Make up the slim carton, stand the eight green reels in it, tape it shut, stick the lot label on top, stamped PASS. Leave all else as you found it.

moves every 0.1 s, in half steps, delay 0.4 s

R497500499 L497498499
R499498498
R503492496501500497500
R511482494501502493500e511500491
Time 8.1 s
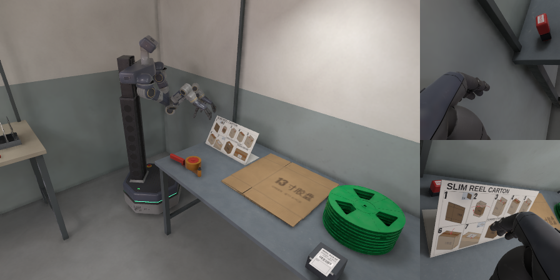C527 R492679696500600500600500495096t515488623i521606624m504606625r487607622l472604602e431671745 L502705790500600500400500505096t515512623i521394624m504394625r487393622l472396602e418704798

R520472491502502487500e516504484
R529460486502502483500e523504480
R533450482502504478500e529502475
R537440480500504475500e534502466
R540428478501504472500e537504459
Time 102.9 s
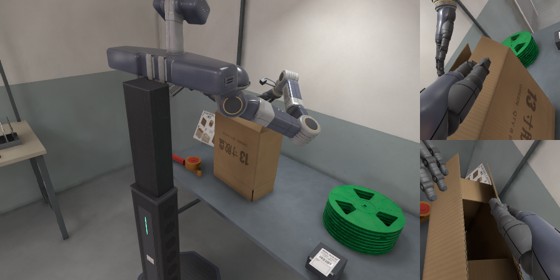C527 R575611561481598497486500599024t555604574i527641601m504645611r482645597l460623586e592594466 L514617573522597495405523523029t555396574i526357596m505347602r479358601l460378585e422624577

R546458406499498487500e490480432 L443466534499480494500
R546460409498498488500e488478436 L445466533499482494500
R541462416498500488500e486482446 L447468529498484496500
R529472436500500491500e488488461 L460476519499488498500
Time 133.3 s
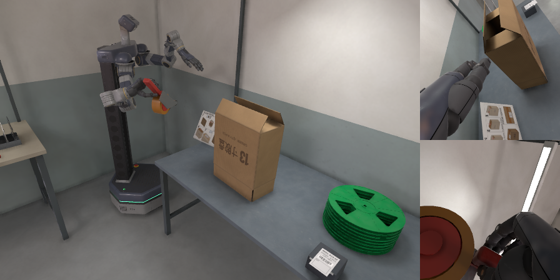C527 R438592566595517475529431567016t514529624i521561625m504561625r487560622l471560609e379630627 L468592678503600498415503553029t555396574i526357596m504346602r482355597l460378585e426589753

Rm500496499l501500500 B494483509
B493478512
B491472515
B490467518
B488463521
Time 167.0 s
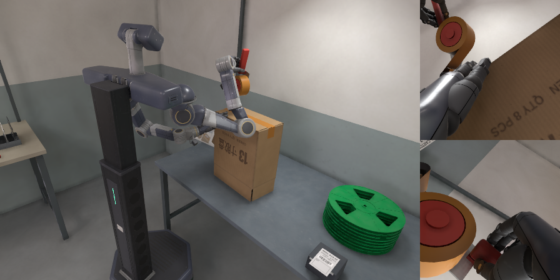C527 R547568598581521554444505583014t523534623i520566626m504561625r487557621l473559609e544620525 L517650582576555534449583479029t555396574i526357597m505347602r484366608l460377585e405664608

R517480472496500497500 L430440509486508537500r501485487e562456539
R513482479 L441450505488508532500r501492492
R507488487t489525489i500483494r500496498 L456466504491504521500r500496496
R500492491 L473480501495502512500
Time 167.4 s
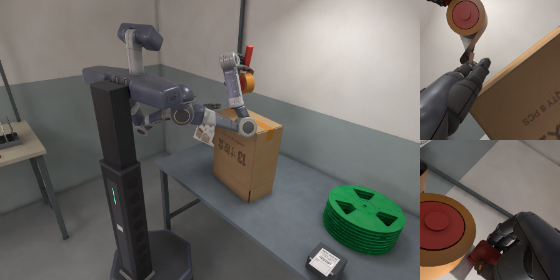C527 R551564593582521554444506583015t522534623i520565626m504561625r488558621l473559609e545618523 L503638585561575524430566473029t555396574i526357597m505347602r482367609l460377585e405662611

hold
R495496498 L495498498
Rt489526489i500484495
hold
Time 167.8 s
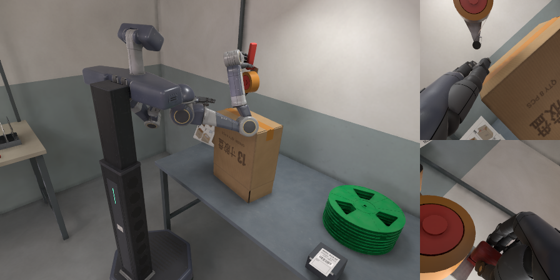C527 R554561589582520553444507583015t520533624i520564625m504562625r488559621l473559609e546615520 L491628586545588515417548472029t555396574i526357597m505346602r482355598l460377585e418652618

hold
hold
R495500498t489527488i500486495m501493498 L498500501
hold
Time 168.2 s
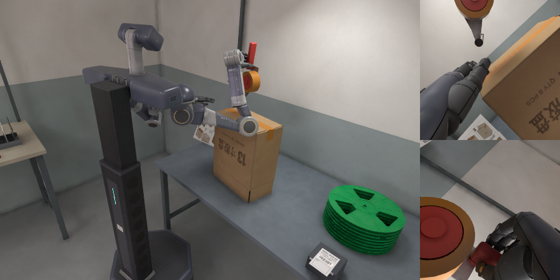C527 R554561589582520553445507583016t519532624i521564625m504562625r487559621l473559609e546615520 L491628586545588515416547472029t555396574i526357597m505346602r482355598l460377585e419652618

L496500502
hold
hold
hold
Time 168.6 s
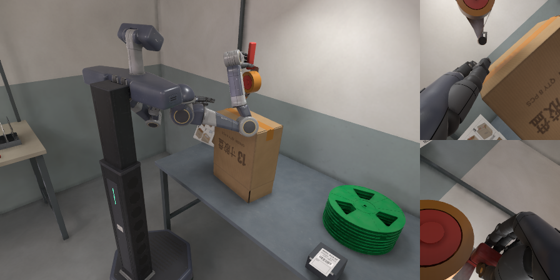C527 R554562589582520553445507583016t517531624i521563625m504562625r487560621l472559609e546615520 L491628586545588515416547472029t555396574i526357597m505346602r482355598l460377585e419652618

B499506497
B498516491
B496527484
B494537478
B492546473
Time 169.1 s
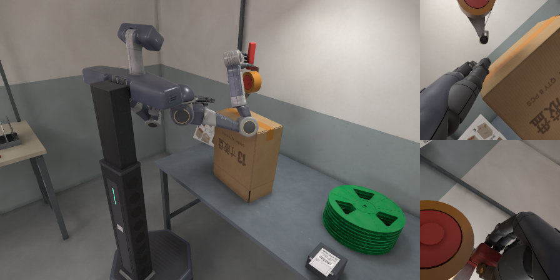C527 R554562589582520553445507583016t517531624i522563625m505562625r487560621l472560609e545616520 L491628587545588515416547472029t555396574i526357597m505346602r482355598l460377585e418652619

B491553469
B491559466
B491563463
B491564461
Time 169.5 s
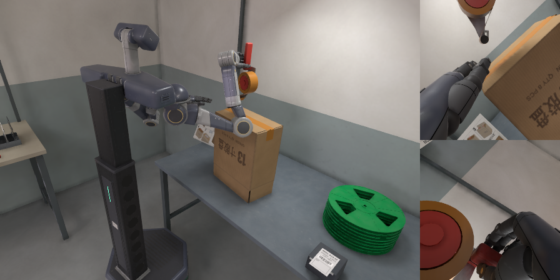C527 R546562588585520549449507586016t516531624i522563625m505562625r487560621l472560609e531615520 L482628589545588513415547477029t555396574i526357597m505346602r482355598l460377585e410652626

Rr501493497l501499500 B491564462
B491562464
B492558466
B492552469
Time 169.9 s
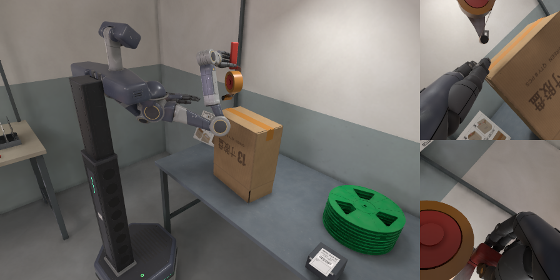C527 R528562587590520539459507591016t516531624i522563625m505562625r487560621l472560609e505615520 L465628595547588508413547486029t555396574i526357597m505346602r482355598l460377585e397652640

B493545473
B494536478
B496526484
B497515491
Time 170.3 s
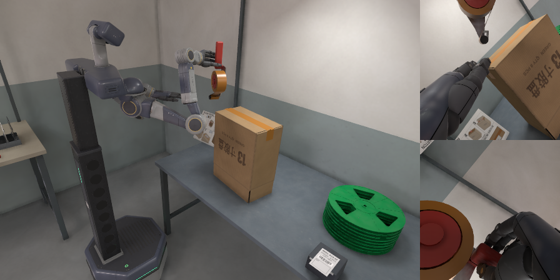C527 R512561588593520530468507594016t516531624i522563625m505562625r487560621l473560609e486616523 L450628602547588503412547495029t555396574i526357597m505346602r482355598l460377585e389652651

B499507496
B500511494
B501524486
B502539477
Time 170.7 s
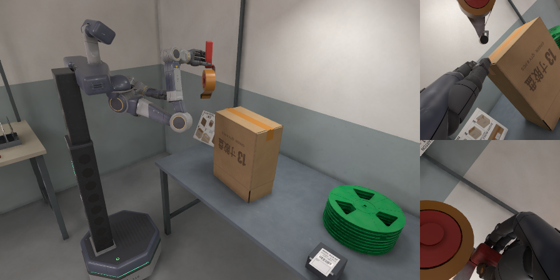C527 R500561590595520523475508596016t516531624i522563625m505562625r487560621l473560609e470616527 L439628609547588499412547501029t555396574i526357597m505346602r482355598l460377585e382652662

B503550471
B503556467
B502557466
B502554468
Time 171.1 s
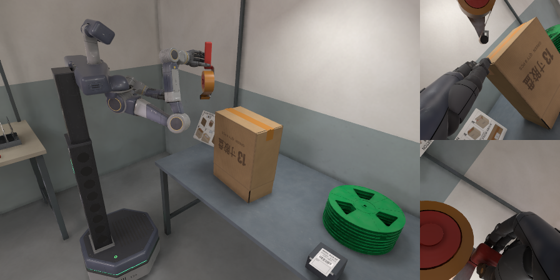C527 R500562588595521521477506597016t516531624i522563625m505562625r487560621l473559609e466616529 L439629609547588499412547503029t555396574i526357597m505346602r482355598l460377585e381652665

B502546473
B502534479
B501519488
B501508495
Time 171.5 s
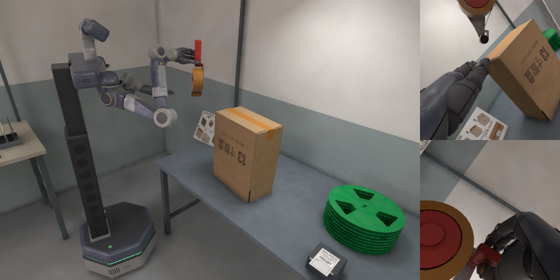C527 R484561599597520511488508599016t516531624i522563625m505562625r487560621l473559609e445616541 L427628625547588493413547512029t555396574i526357597m505346602r482355598l460377585e377652687

B502508495
B505518488
Rm500494498 B508531480
B511542474
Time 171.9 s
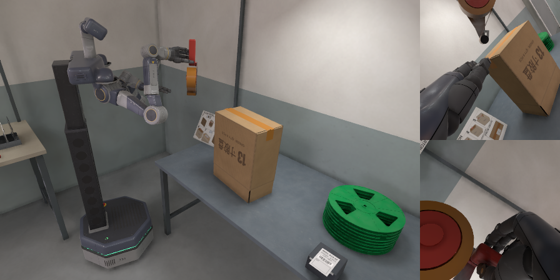C527 R479561603598520505493508599016t516531624i522563625m505562625r487560621l473559609e438616546 L423628632546588490414547517029t555396574i526357597m505346602r482355598l460377585e376652695

B514551470
B516557466
B517560463
B518561461
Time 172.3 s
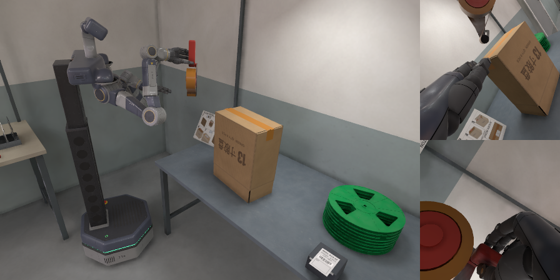C527 R478562602598521501498507600016t516531624i522563625m505562625r487560621l473560609e433615553 L423628635546588489414547522029t555396574i526357597m505346602r482355598l460377585e378652705

B518560462
B517557464
B515553467
B513546471
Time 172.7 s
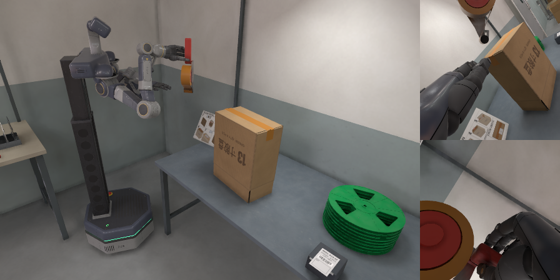C527 R472562616597520491508507599016t516531624i522563625m504562625r487560621l473559609e422616569 L421628654544588484417547530029t555396574i526357597m505346602r482355598l460377585e386652726

B510538476
B507527483
B504516490
B502507495
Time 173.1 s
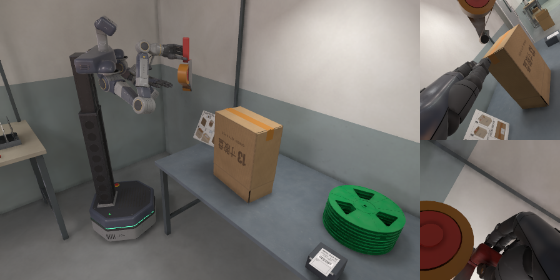C527 R469562627596520480519507598016t516531624i522563625m504562625r487560621l473559609e414616584 L422628670542588479421547539029t555396574i526357597m505346602r482355598l460377585e394652744

Rt491527489r501492496 B500508495
B498518490
B498531482
Rr501494497l500499500 B498542475
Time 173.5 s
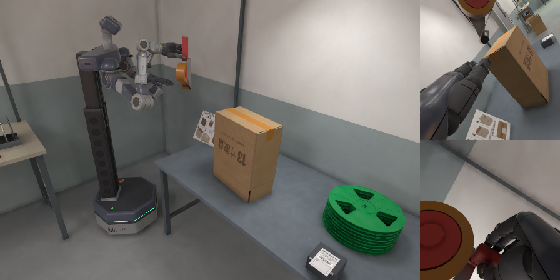C527 R468562632595520476523508597016t516531624i522563625m504562625r487560621l473559609e411616590 L423628677541588477423547542029t555396574i526357597m505346602r482355598l460377585e397652750

B498550471
B498557467
B498562464
B498564462
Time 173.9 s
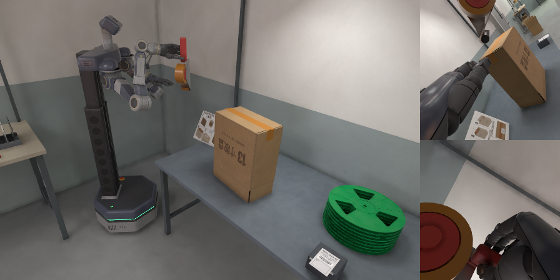C527 R464562632594521472527507596016t515530624i522562625m504561625r487559620l473559609e405615598 L421628680540588476425547546029t555396574i526357597m505346602r482355598l460377585e398652759

B498563462
B498561463
B498557466
B498551470
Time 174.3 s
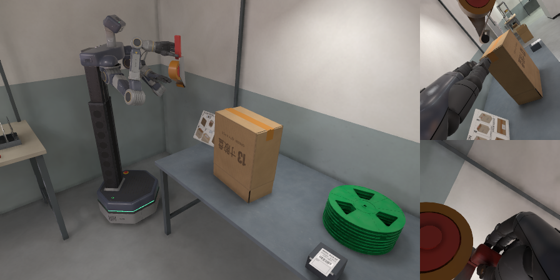C527 R454562647590520462537507593016t515530624i522562625m504561625r488560620l473559609e391616617 L417628698538588472430547553029t555396574i526357597m505346602r482355598l460377585e403652778

B498543475
B499533480
B499522487
B499510494
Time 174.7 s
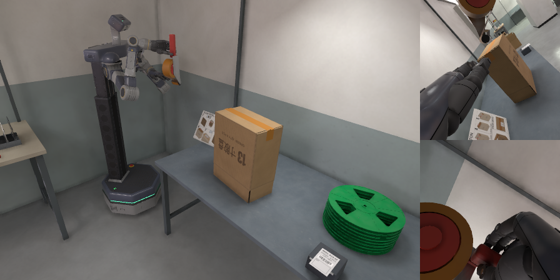C527 R446562660586520453547507588016t515530624i522562625m504561625r488560620l473559609e380616636 L414628715534588467436547561029t555396574i526357597m505346602r482355598l460377585e409652795

hold
Rt492528488r501495498l500498499
hold
hold
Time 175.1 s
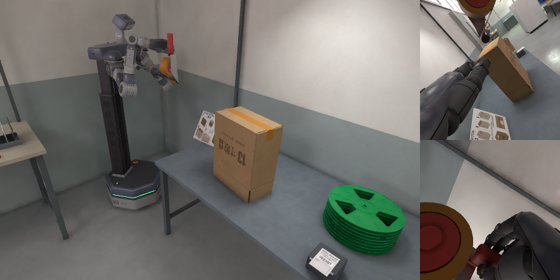C527 R443561667583520448552508585016t515530624i522562625m504561625r488560620l473559609e377616644 L414628724532588465439547564029t555396574i526357597m505346602r482355598l460377585e411652802

hold
hold
hold
hold
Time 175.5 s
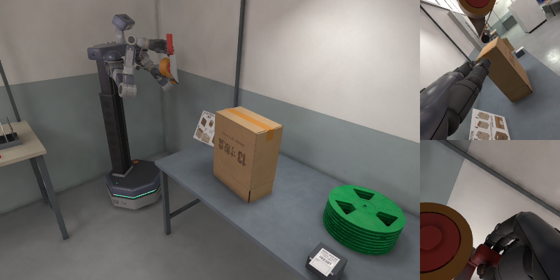C527 R442562665583521448552507585016t515530624i522562625m504561625r488560620l473558609e376616644 L413628722532588466439547564029t555396574i526357597m505346602r482355598l460377585e411652802

R494510497 L503498514
R490528494500498500500 L512498534500498500500
R484556491498494501500 L523496563
R477578483497492499500 L533494585501496502500
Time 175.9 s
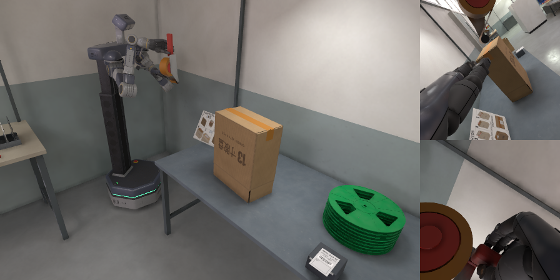C527 R442562667583520448552507585016t515530624i522562625m504561625r488560620l473558609e376616645 L414628723532588466439547564029t555396574i526357597m505346602r482355598l460377585e411652802

R474592478499492498500 L538494598501494502500e467522577
R474600473500492500500 L541496603501494502500e457524579
R473602472500492500500 L542496605501494502500e446524573
R472602474500492500500 L542494605
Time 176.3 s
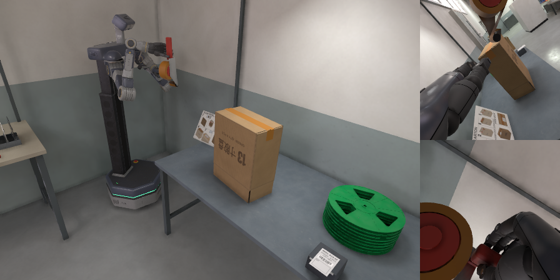C527 R440571664584520450549508587016t515530624i522562625m504561625r488560620l473558609e370630647 L418628732533588466438547563029t555396574i526357597m505346602r482355598l460377585e408656812

R472602474498492501500 L543494607503494501500
R474602473498492501500 L543494607503494501500
R474602473498492501500 L543496604501494502500
R474602473498492501500 L543496604501494502500
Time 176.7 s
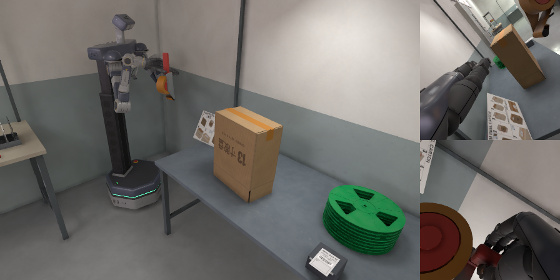C527 R436591658587520455545507589016t515530624i522562625m504561625r488560620l473559609e360648656 L426627752533589468435546561029t555396574i526357597m505346602r482355598l460377585e400660825

R473602472498492501500 L542496605503494501500
R475602471498492501500 L542496605
R476598472498492501500 L542496605501496502500e491488537
R478588476500492500500 L543494602501494502500
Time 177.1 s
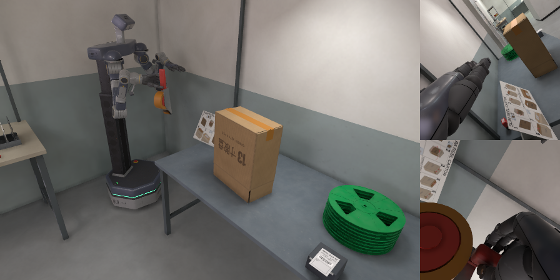C527 R429617652590519461538507592016t515530624i522562625m504561625r488560620l473559609e346666678 L438626777533590470432545559029t555396574i526357597m505346602r482355598l460377585e388663836

R481562483 L541494599501494502500
R488536491498498501500 L536496590503494501500
R494516497 L526498568
L516498541500498500500
